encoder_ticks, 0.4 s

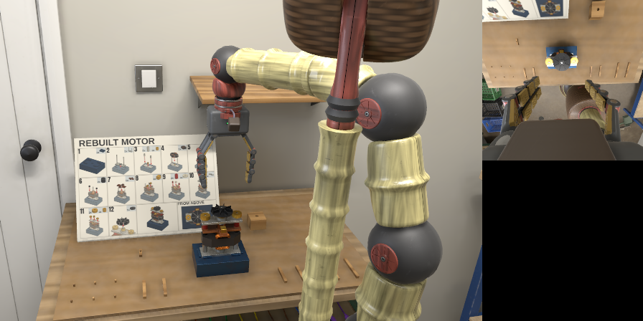R joints -13 -5 13 89 0 84 25, 489 107 286, -1 0 -100, -20 -98 0, 99. Torso joints 23. Base. Camera -439 520 766, 83 -40 -39, -42 -91 5
1900,1993,2195,3056,2047,2998,2329,99,23,0,0,2048

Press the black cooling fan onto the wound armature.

done
